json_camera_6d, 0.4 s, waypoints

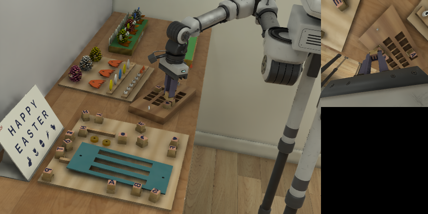R 32 -54 1695, -13 87 48, -56 -46 69, 20. Base. Camera 1661, 13 -87 -48
{"arm": {"position": [0.032, -0.054, 1.695], "rotation": [-0.821, 0.174, -0.544, -0.556, -0.461, 0.691], "gripper": 0.020}, "base": [0.000, 0.000, 0.000]}

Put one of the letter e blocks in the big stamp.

{"arm": {"position": [0.054, -0.118, 1.825], "rotation": [-0.494, 0.365, -0.789, -0.860, -0.341, 0.380], "gripper": 0.010}, "base": [0.000, 0.000, 0.000]}
